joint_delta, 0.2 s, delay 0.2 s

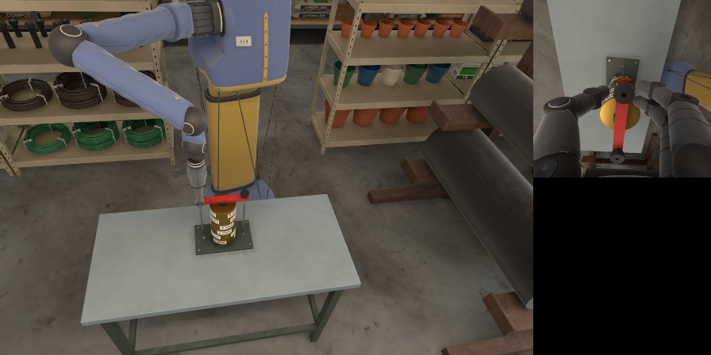R joints 110 57 -124 113 -71 3 -26, 673 -408 305, -1 0 -100, -98 18 1, 41, tips 0 -32 176, 15 31 178, -15 31 178. Torso joints 930. Base. Camera 1536 -563 1345, -61 31 -73, 37 93 8

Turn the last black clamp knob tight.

R515492474501518504063499t500500500i500499500m500500500 T502 B500500500
